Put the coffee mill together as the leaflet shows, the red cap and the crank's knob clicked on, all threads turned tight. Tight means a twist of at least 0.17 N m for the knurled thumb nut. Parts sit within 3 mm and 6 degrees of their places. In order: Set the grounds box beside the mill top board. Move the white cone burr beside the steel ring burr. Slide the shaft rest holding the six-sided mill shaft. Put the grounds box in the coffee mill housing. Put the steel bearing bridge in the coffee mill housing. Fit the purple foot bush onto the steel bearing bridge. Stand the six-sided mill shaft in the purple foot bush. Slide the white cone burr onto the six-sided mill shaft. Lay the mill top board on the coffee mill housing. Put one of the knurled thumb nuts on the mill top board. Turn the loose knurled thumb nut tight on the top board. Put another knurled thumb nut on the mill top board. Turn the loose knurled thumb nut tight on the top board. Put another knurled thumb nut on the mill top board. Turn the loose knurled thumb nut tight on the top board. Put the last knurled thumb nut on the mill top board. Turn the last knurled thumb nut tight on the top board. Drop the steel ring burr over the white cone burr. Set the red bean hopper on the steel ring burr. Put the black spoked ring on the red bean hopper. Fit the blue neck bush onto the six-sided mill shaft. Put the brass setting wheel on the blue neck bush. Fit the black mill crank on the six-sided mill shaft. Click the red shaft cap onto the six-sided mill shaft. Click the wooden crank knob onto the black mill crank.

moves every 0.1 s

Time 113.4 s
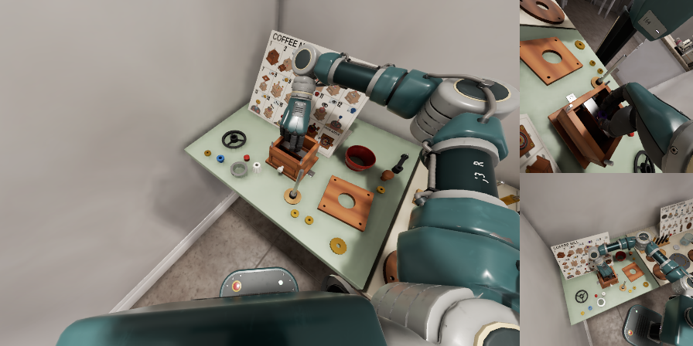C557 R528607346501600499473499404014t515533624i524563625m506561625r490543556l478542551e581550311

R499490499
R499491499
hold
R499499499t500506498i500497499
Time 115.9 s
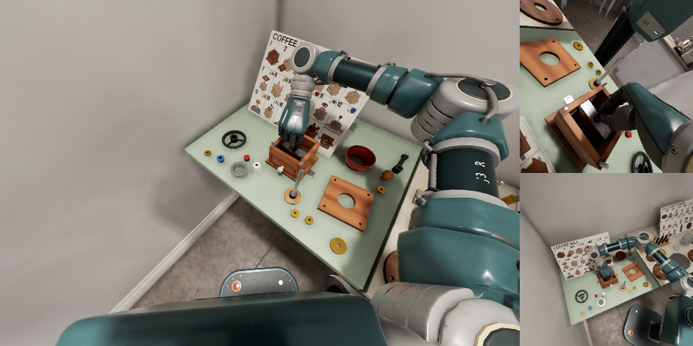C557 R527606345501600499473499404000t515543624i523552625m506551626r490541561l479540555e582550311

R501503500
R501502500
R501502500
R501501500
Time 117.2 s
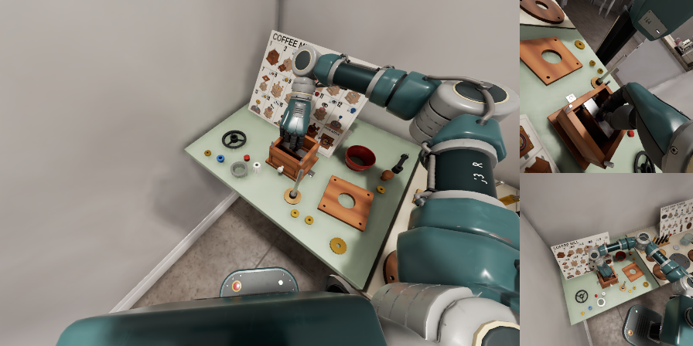C557 R528608346501600499473499404000t515549622i523551624m505548624r490542557l478542552e582551311

Rt507536474
Ri495480489
Rt507537474
Rt505532478i496483491m498484489r500501498l500501498
R499502499t503524484i497488494m498488492
R499503499t501516490i499492497m498492496r500501498
R499504499t499509494i500495499m497496498r499501498l500501498
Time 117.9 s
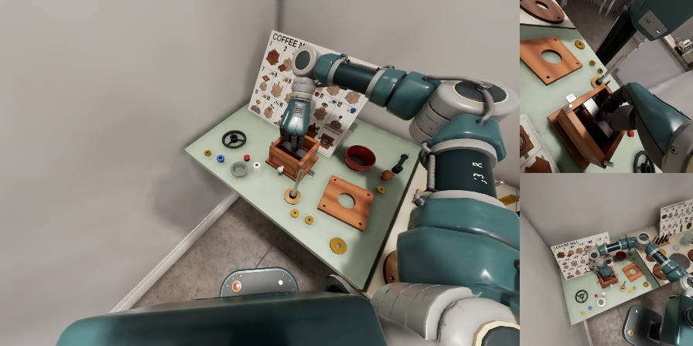C557 R528608346501600499473499404000t516548622i524552624m507548624r490543555l478543549e582551311

R500505499t498501498i500500501m499500501r499501498
Rt499492501i501504502m502504502r500501500l500499500
Rt498493501i501505502m501504502r500499503l501498503
Rr500499504l502498504
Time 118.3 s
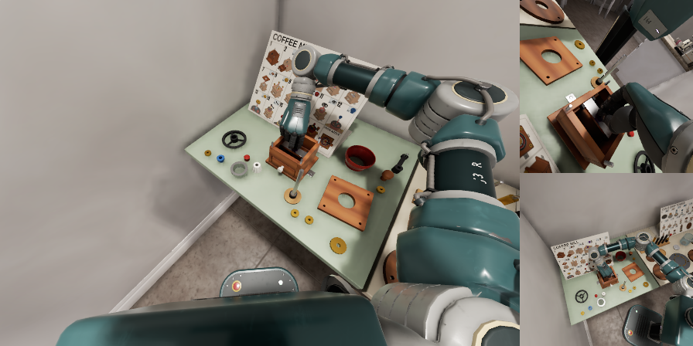C557 R528608346501600499473499404000t515548620i525550625m504547624r490544554l477542549e582552311

Ri502505502r500498505l501498504
R500504498l501499503
R500502498t497495501r500499502l500499502
R500499498r500500501l501500502
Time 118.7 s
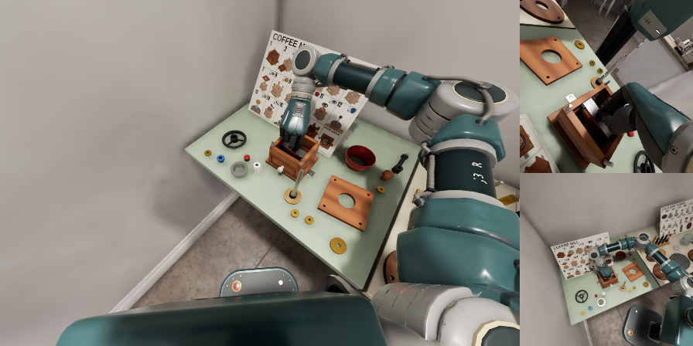C557 R528608346501600499473499404000t515547620i525550625m504546624r490542559l478540553e582551311

R500497498r500500501
R500496498i501504501
R499495498i499500500
hold
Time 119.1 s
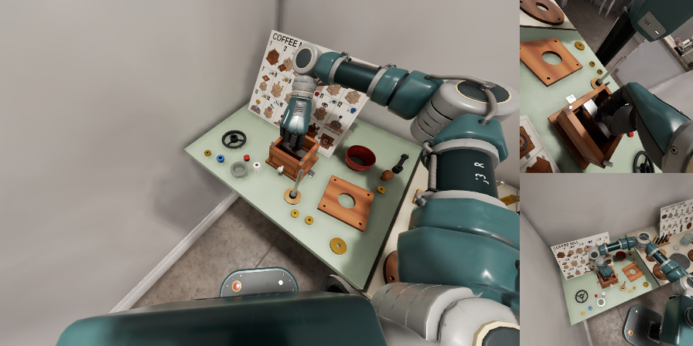C557 R528607345501600499473499404000t516547619i526555627m504547624r490542560l479540555e582551311

R499498499t496486503i499498500m500506503r500498506l500499505
Rt496488503i499498500m500505503
Ri499497500l500499504
Rt500496501
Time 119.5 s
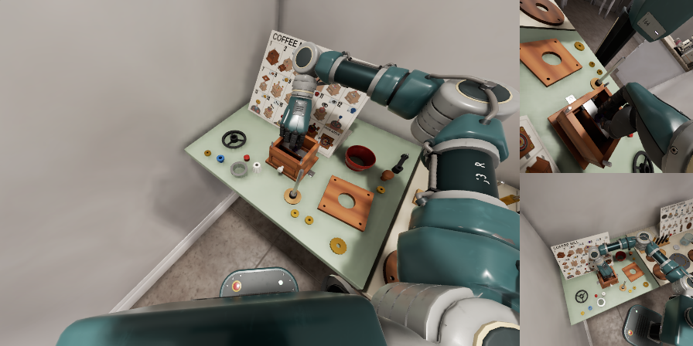C557 R528606345501600499473499404003t512535622i525552626m504553627r490540566l479539559e582551311

Rt501499500i500505499m500506499
Rt501500501i500506500m501505499
Rt501501501
R499500499t501502501
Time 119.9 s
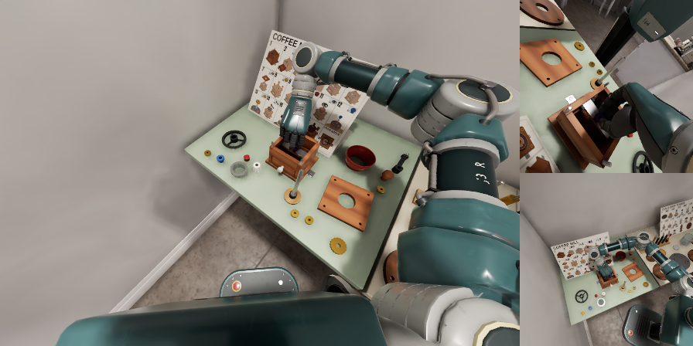C557 R528606345501600499473499404008t513534623i524557626m505557626r490540566l479539560e582551311

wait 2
Rt501501500m501500499
hold
Rt501501501i499500500m501499500
Rt501502501i499494500m500495500
Rt501503501m500495500
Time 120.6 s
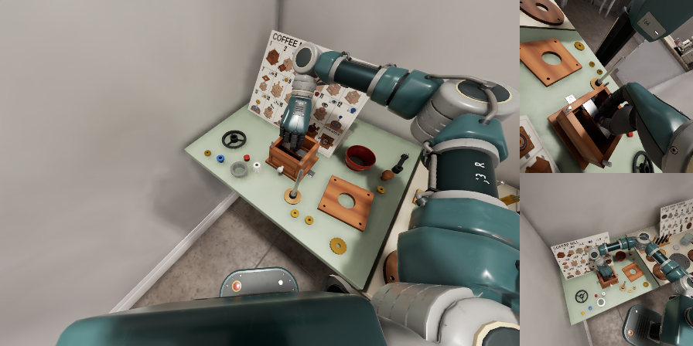C557 R528606345501600499473499404003t514537624i524555626m506555626r490540566l479539560e582551311

Rt501505500i500494499m500494499
Rt500505500
R499501499t501504499i500497499m500498499
R499504499t501509497i499495498m500496498r500501498l500500498
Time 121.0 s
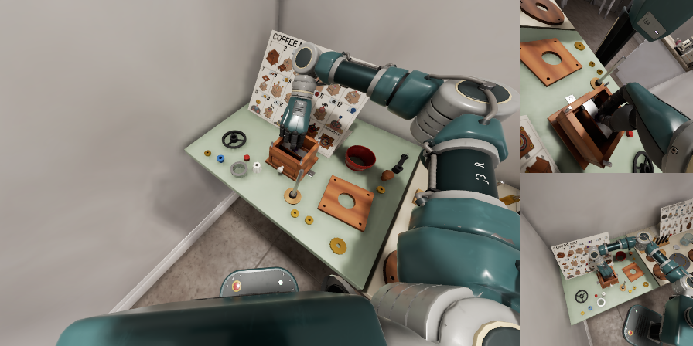C557 R528607345501600499473499404000t515541625i524551625m506551625r490540566l479539560e582551311

R500508499t501511496i498494498m500495498r500500497l501500497
R500509499t500503498i499498499m500498499r500500497
R500511499t500503498i499498499r500500497l501500497
R499514499t501509497i499496498m499496498r500500497e498503501
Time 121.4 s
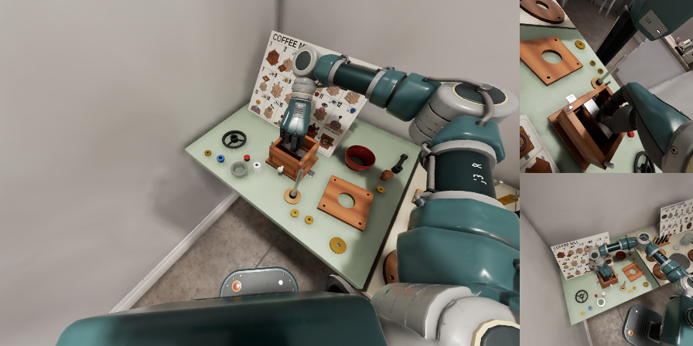C557 R528608346500600500473500404000t515541623i523549625m506550625r490540562l479539556e582552312

R499516500t502513495i498494498m499494497r500500497l500500498
R500517500r500500497l500500498
Rl500501498
Rr500501497l500501498
R500513500
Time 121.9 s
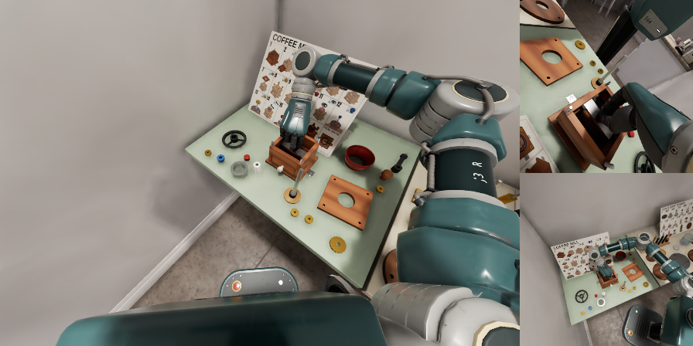C557 R528608347501600500473500404000t514542623i523548625m506549624r490540559l479540553e582551312

R499505500
R499500500r500501499l500501499
R499499500
Rl500501499
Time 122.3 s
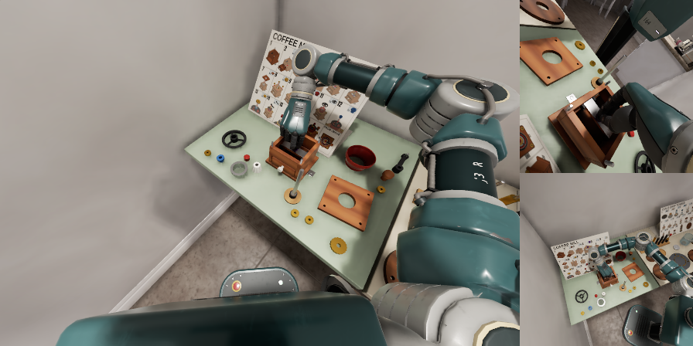C557 R528608346501600499473499404000t515542623i523549625m506549624r490541557l478541552e582551311

Rr499501499l500501499
hold
Rr500501499
R499499499
R499498499t502508498i499498499m500499499r500500501l501499501
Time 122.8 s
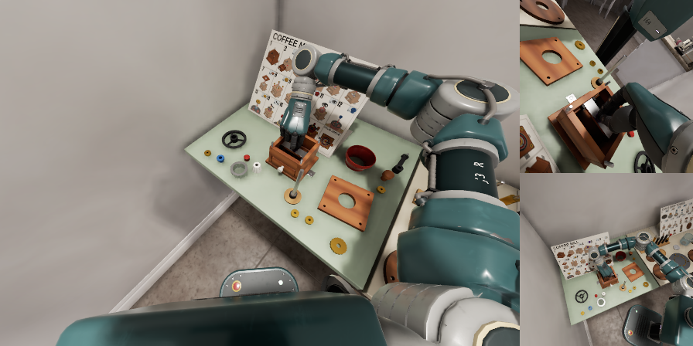C557 R528608346501600499473499404000t515542623i523549625m506549624r490542556l478542551e582551311

R499497499t501496500i501509501m501508501r500499502l501498503
R499495499t500487501i501516501m501515501r500498506l501497506
R500493499t500485501i501515500m500515501r500499505l500499505
R500488499l500499503
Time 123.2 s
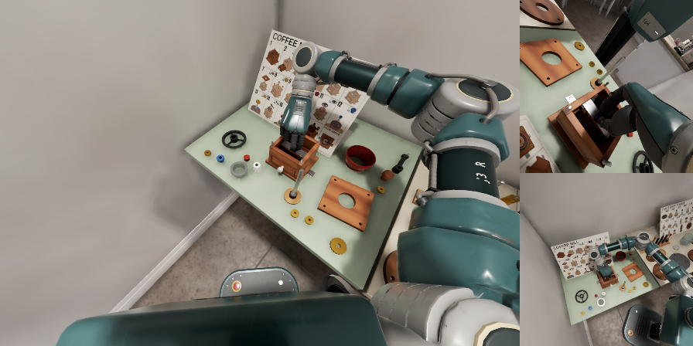C557 R528606346501600499473499404015t515533624i524562626m507562625r490540561l479539556e582550311

R499483498r500500502l500500502
R499485499r500500502
R499491499r500500502l500500502
R499496499r500500502
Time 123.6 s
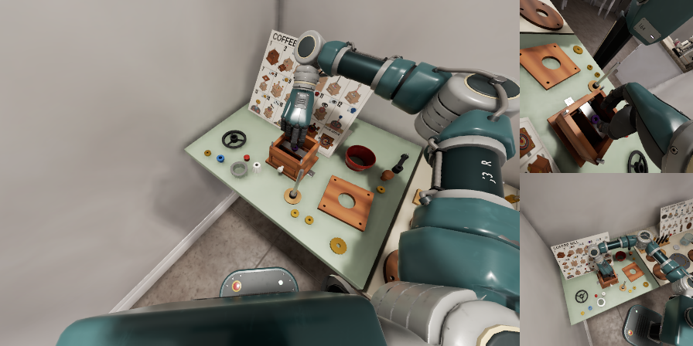C557 R528601346501600499473499404024t515528624i524566625m506566625r490541564l478539558e582548310

Rr500500502l501500502
hold
hold
hold
R499492491500508500500
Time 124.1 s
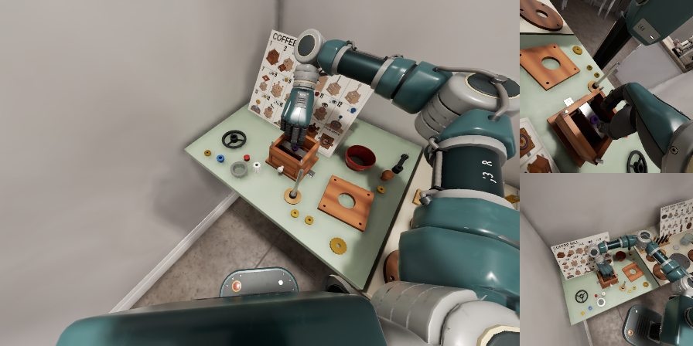C557 R528600345501600499473499404024t515527624i524566625m506566625r490541566l479539560e582548310

R499484483500517500500e520491486
R500478477500525500500
R499477475500530500500
R498477475500533500500
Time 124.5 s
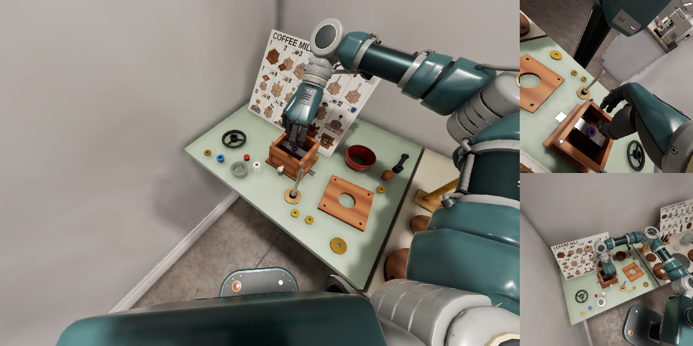C557 R528592338501600499444500417024t515527624i524566625m506566625r490541566l479539560e592544303

R498478476500534500500e533493468
R498480476500534501500e531493466
R498482475500534501500e529494464
R497486474500534500500
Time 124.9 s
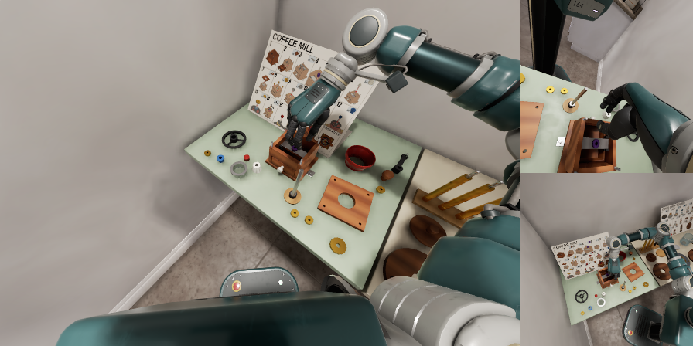C557 R527585329500600499415500448024t515527624i524566625m506566625r490541566l479539560e605542289

R497488472500534500500
R496493469500534500500
R495499467499533500500
R495507471499527500500
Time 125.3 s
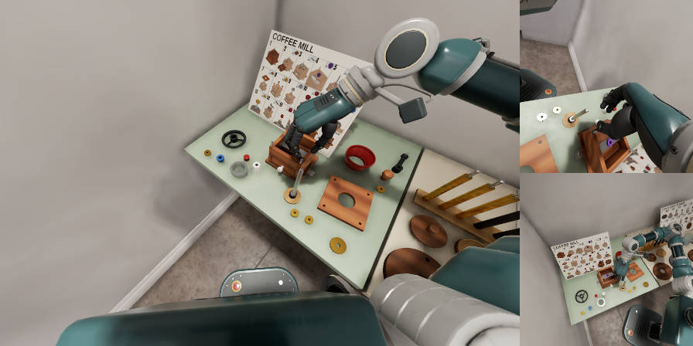C557 R526581318501600500400500493024t515527624i524566625m506566625r490541566l479539560e615543274

R496512477500520500500
R497511487500511500500
R498508495500505500500
hold
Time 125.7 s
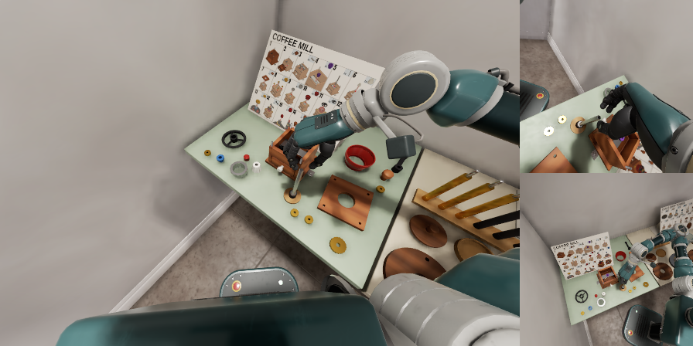C557 R524586311500600499402500518024t515527624i524566625m506566625r490541566l479539560e617545268

hold
hold
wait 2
R500509499500498500500
R500517499500496501500
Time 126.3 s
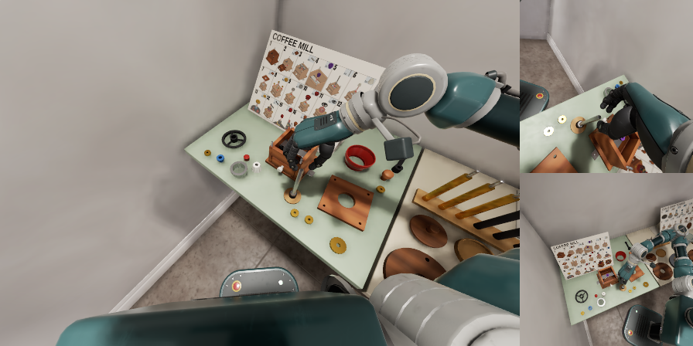C557 R525587311500600499402500517024t515527624i524566625m506566625r490541566l479539560e618546268

R500522499499495501500
R500521499500496500500
R499522499e501502499
R499521499500499500500
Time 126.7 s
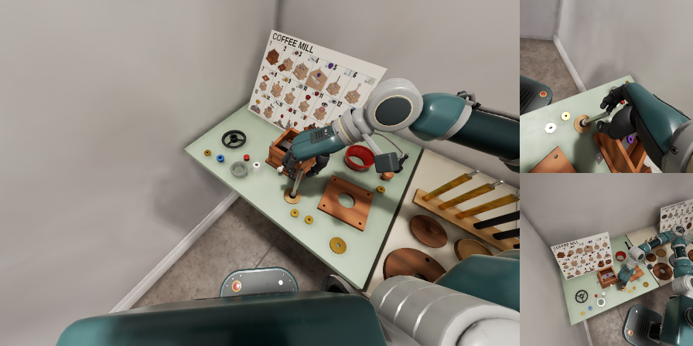C557 R525596310500600498401500512024t515527624i524566625m506566625r490541566l479539560e618548268

R499521499
R499521499
R499514499
R499506499
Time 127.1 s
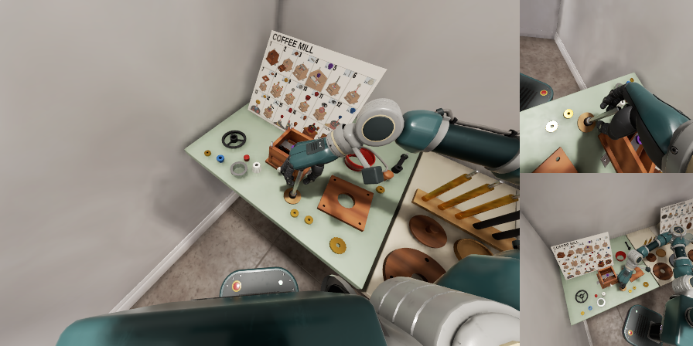C557 R525605310500600498401500512024t515527624i524566625m506566625r490541566l479539560e618550269

hold
hold
Rt500503500i500497500m500497500
Rt500505500i500495500m500495500
Rt500505500i500494500m500495500
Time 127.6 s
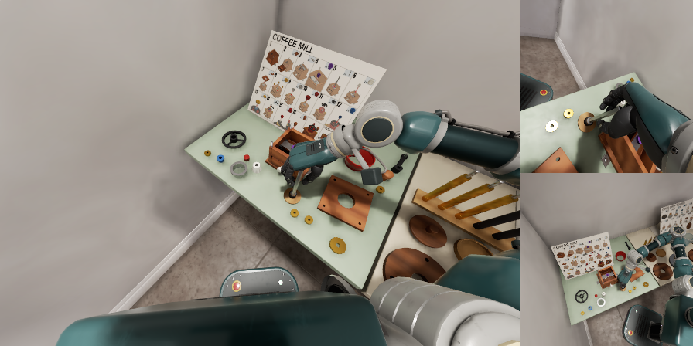C557 R525605310500600498401500512017t515531624i524563626m506563626r490541566l479539560e618550269

Rt500505500i500494500m500495500
Rt500505500i499494500m500495500
Rt500504500i499494500m500495500
Rt500505500i500494500m500494500
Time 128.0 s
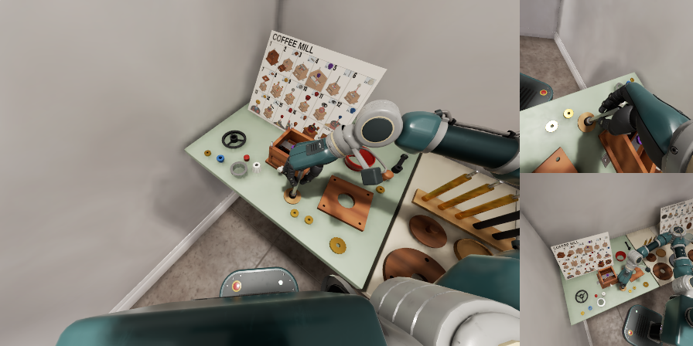C557 R525605310500600498401500512006t515536625i523556626m506557626r490541566l479539560e618550269

Rt500505500i500494500m500494500
Rt500501499i500498499m500499499
Rt500505498i499497498m500498498r500500499l500500499
Rt501509496i499497497m500497497r500500497l500500497
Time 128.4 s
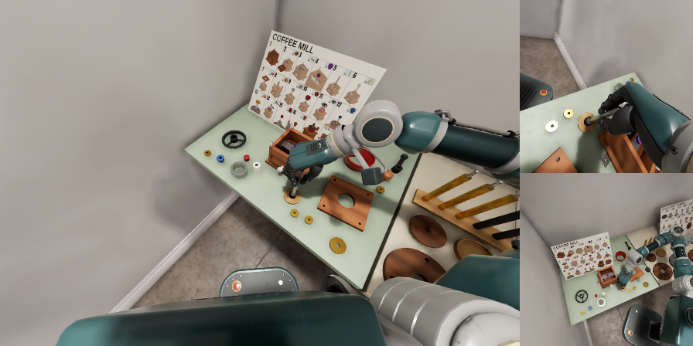C557 R525605310500600498401500512002t515537624i524553625m506555625r490541565l479539559e618550269

Rt501509497i499497499
Rt501506499m500497499r500500497l501500497
Rt500504499r500500497l501500497
hold
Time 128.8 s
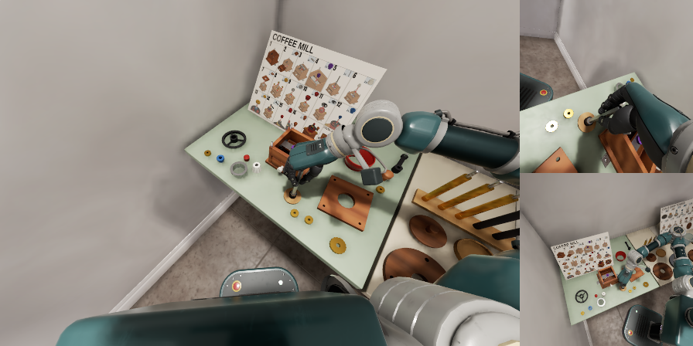C557 R525605310500600498401500512001t515538624i524553626m506555625r490541561l479539555e618550269

R499497499r500501497
R499485500500501500500t500506498l500501499
R498469502500504500500
R496455512501510500500
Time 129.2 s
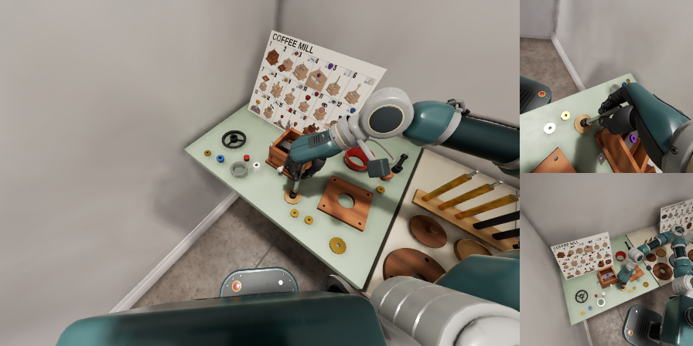C557 R525597311499600498401500516001t515538624i524553626m506555625r490541559l479540554e618549268

R495449524500517500500t501506498l500501499
R498453539500522499500t501507498r499501499e492480514
R501464548500524499500i499496499m500496498r499501498l500501498e489479517
R504480555501524500500t501508498
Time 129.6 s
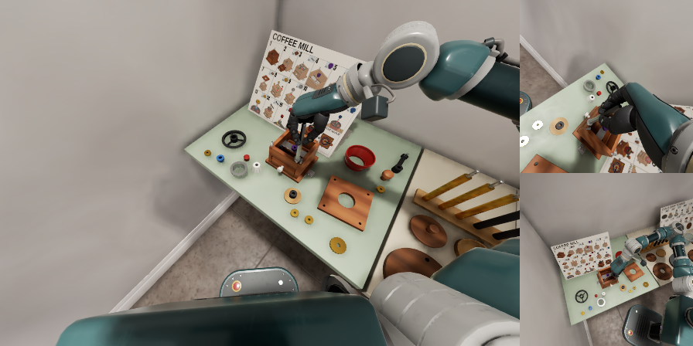C557 R525580328500600498411501545001t515538624i524553626m506555625r490542558l478541553e614541274

R506496556501523500500i499495498m500495498r500501498
R507511545500518500500
R505520530500512499500l500501499
R502518513
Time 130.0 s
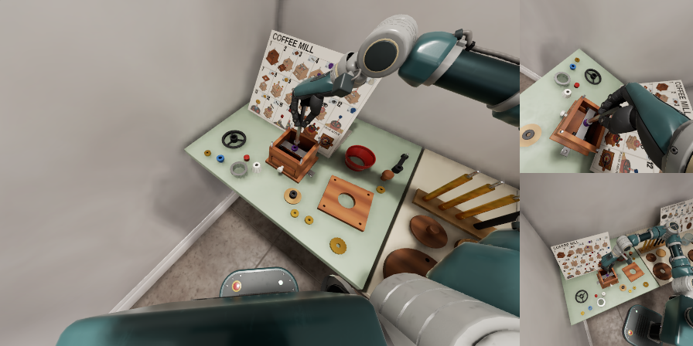C557 R527584345500600498423501564001t515538624i524553625m506555625r490543556l478542551e611540280

R500510503501502500500
R499504499
R499502498501500500500
R499500499
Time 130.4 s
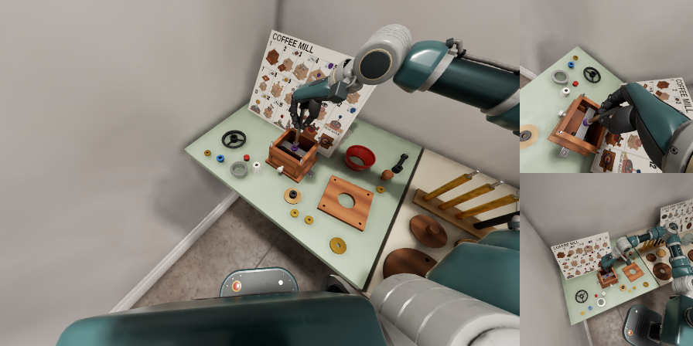C557 R527586345499600499423500564001t515538624i524553625m506555625r490543556l478542551e611541281

hold
hold
R500500499501500500500
R500501499503500501500
R500502499
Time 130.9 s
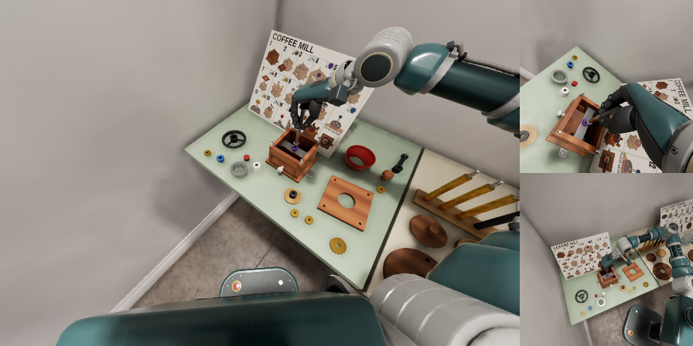C557 R528586346499600501423499564001t515538624i524553625m506555625r490543556l478542551e611541280

R500502499
R499502499
R499503499
R499504498
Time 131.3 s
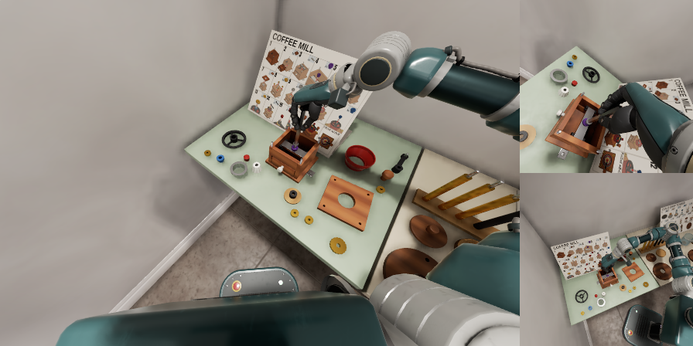C557 R528588346499600502423498564001t515538624i524553625m506555625r490543556l478542551e611542280

R499504498
hold
hold
hold
R499502499
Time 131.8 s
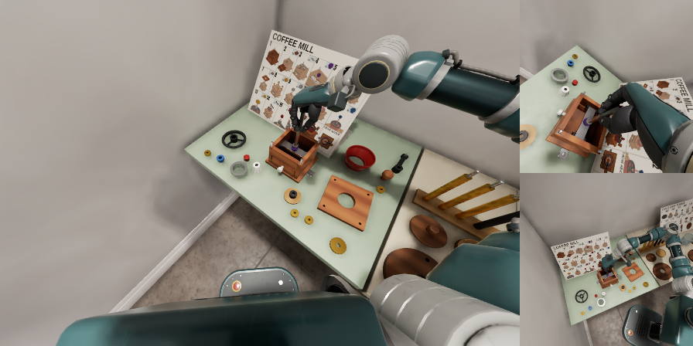C557 R528589345499600502423498564001t515538624i524553625m506555625r490543556l478542551e611542280

R499505499
R499506499
R499505499
hold
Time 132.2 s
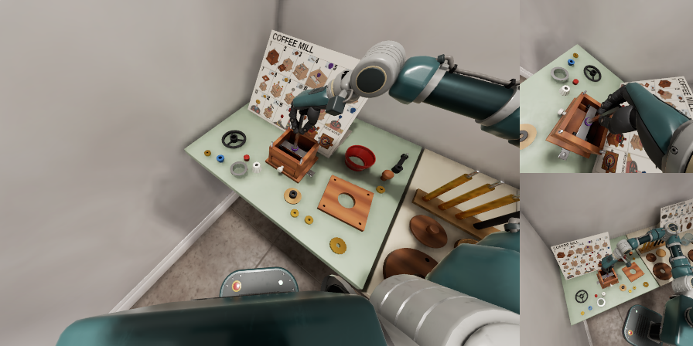C557 R528591346498600502423498564001t515538624i524553625m506555625r490543556l478542551e612543280

hold
Rt501507498i499497499m500497498
R499500499t500502500i500499500m500499500
R499499499t500499500i500501500m500501500
R499498499t500499500i500501500m500501500e500496499
R499494499t500498500i500502500m500502500
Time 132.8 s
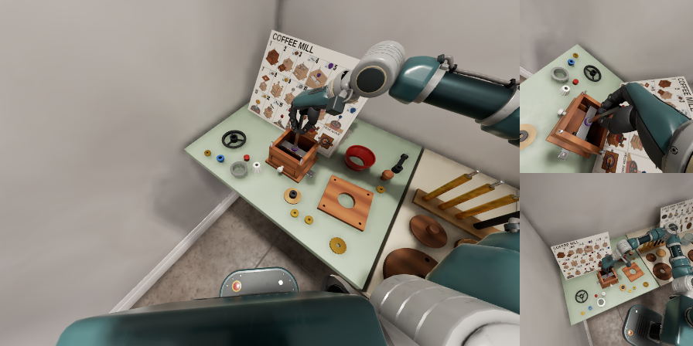C557 R528591346499600501423498564003t515537625i524554626m507556626r490543556l478542551e611542280

R499487499t500498500i500503500m500503500
R499476499t500494500i500507500m500506500r500499501l500499501
R499467499t500492500i500510500m500509500r500500503l500500503
R499464499t500494500m500507500r500499504l500499504
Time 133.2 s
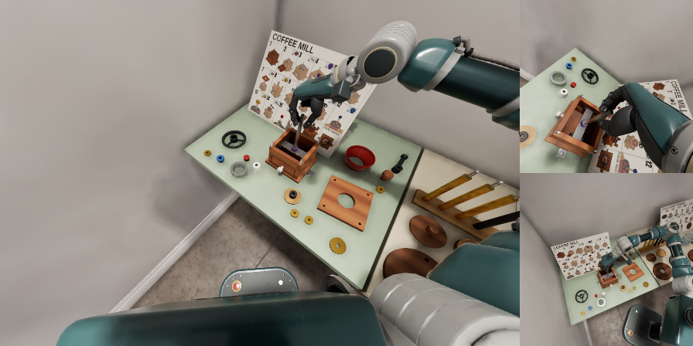C557 R528582346499600502423498564015t515531625i524561626m507562626r490542557l478542552e611540280

R499468499r500499503l501498506
R499479499r500497504l501497504
R499489499i499500500r500498504l500499502
Rl500500502
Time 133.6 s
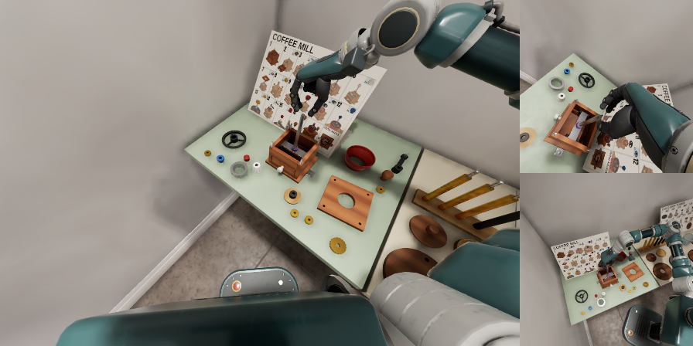C557 R528573346499600502423498564022t515528625i524565626m507566626r490540563l478539558e610537280

R499498499m500499500r500500502
Rr500500502
hold
hold
R488500494499491500500t500496500i500505500m500505500
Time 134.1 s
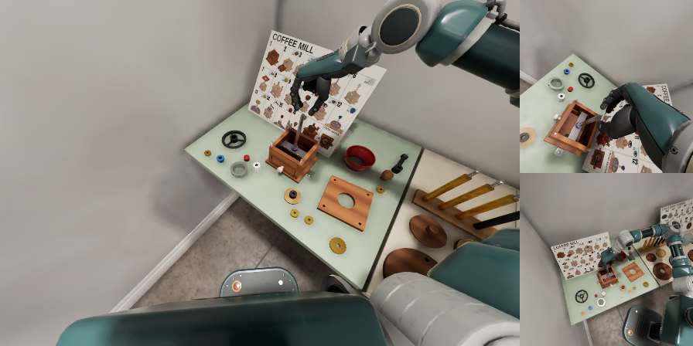C557 R528573346499600502423498564022t515528625i523565626m507565626r490540565l478540559e610537280

R476501490497482501500t500492500i500509500m500509500e491497513
R467506489496473502500e485499522
R464511491495468502500e480503529
R466516493494465502500e474507535
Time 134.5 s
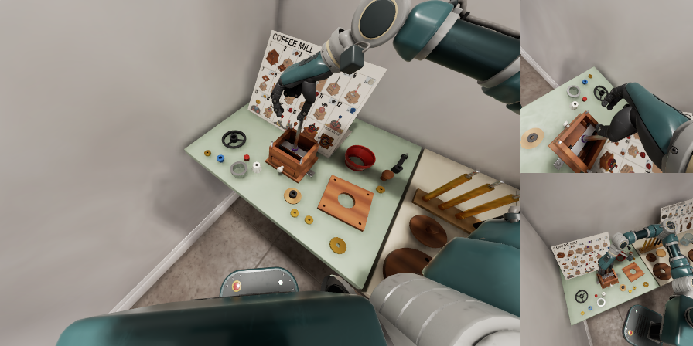C557 R516575342497600496406499535038t515521625i523574626m507574626r490540565l478540559e604537289

R469518494494464501500
R472519495494464501500
R474520495494465500500
R476522496494465499500
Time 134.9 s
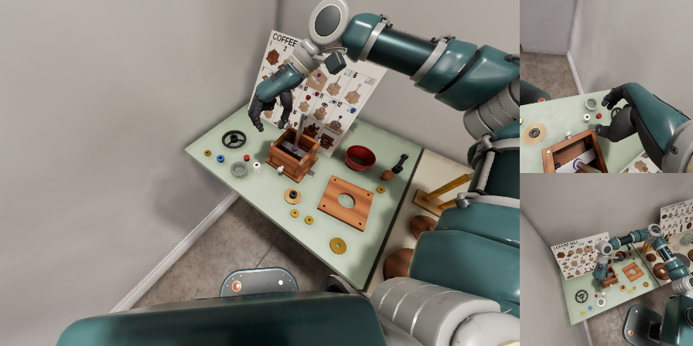C557 R505583340501599485401498485039t515520625i523574626m507574626r490540565l478540559e591542304

R478524496495464498500e455513532
R481527496495464497500e452512529
R484528496495465496500e451513525
R487530496496465495500e449514522
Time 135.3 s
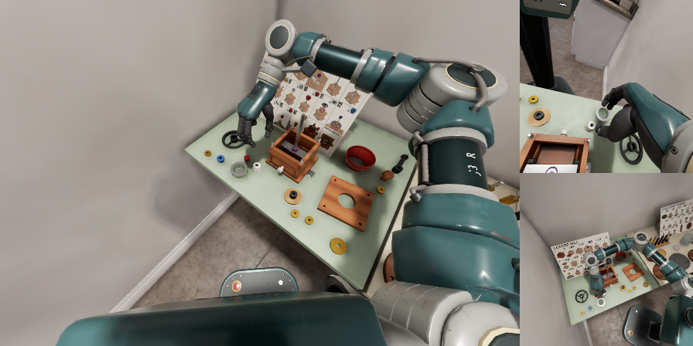C557 R498594338513597481421498439039t515520625i523574626m507574626r490540565l478540559e572547316

R490533496497464495500e451514517
R494538496497464494500
R497541496498466494500
R498538497499471495500
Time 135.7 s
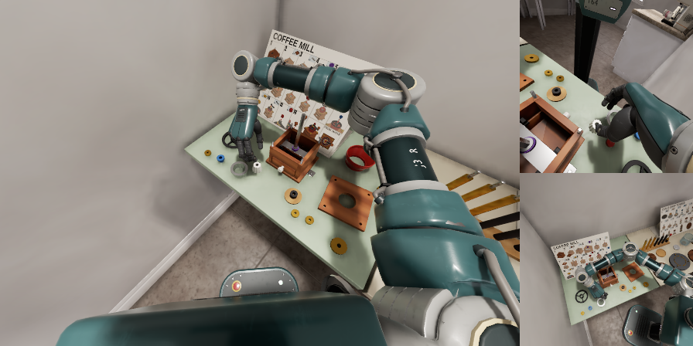C557 R496606337527595485455499411039t515520625i523574626m507574626r490540565l478540559e553554321

R499531498500478496500
R499520499500486498500
R499510499500493499500
R499503499
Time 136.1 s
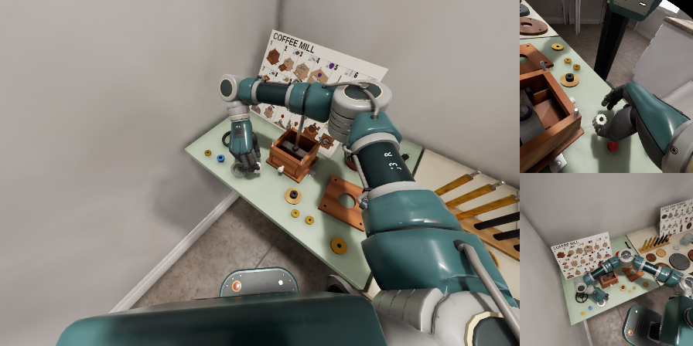C557 R496618337534594493482499402039t515520625i523574626m507574626r490540565l478540559e546559322

hold
hold
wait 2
R499506499e497499500
R499512499e496503500
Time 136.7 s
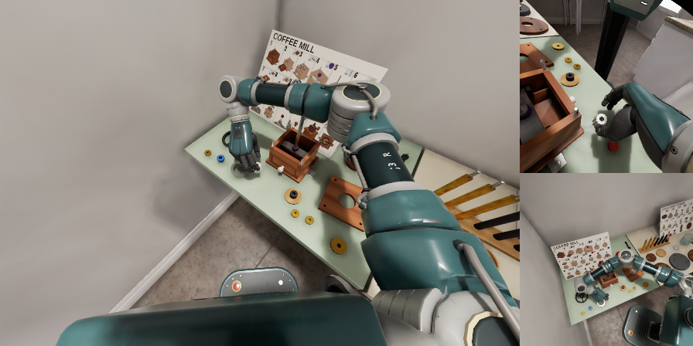C557 R496619337534594493482499402039t515520625i523574626m507574626r490540565l478540559e545559322

R499516499500500499500
R499515499
R499510499
R499505499
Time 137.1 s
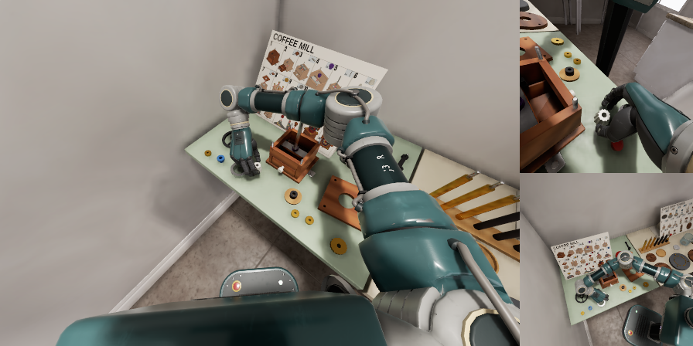C557 R496625337535593493482499402039t515520625i523574626m507574626r490540565l478540559e544562322

hold
hold
hold
Rt500507500i500494500m500494500
hold
